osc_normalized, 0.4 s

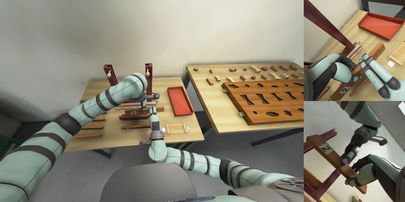R 420 -47 888, 91 -2 -42, 42 -1 91, 28, tips 12 21 106, 18 61 107, 3 61 108. L 426 -6 891, -41 -4 -91, -91 6 41, 7, tips 14 -31 104, 18 -51 104, 4 -50 102. Base. Camera 147 -9 1344, 59 -8 -80, -11 -99 2

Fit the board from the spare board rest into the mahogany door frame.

[-0.129, -0.002, 0.056, 0.009, 0.015, 0.000, 0.01, 0.001, -0.059, -0.008, 0.000, 0.043, -0.006, -0.001, 0.043, -0.008, 0.000, 0.000, 0.000, 0.000, 0.000, 0.000, 1.00, 0.000, 0.000, 0.000, 0.000, 0.000, 0.000, 0.000, 0.000, 0.000, 0.000, 0.000, 0.000]
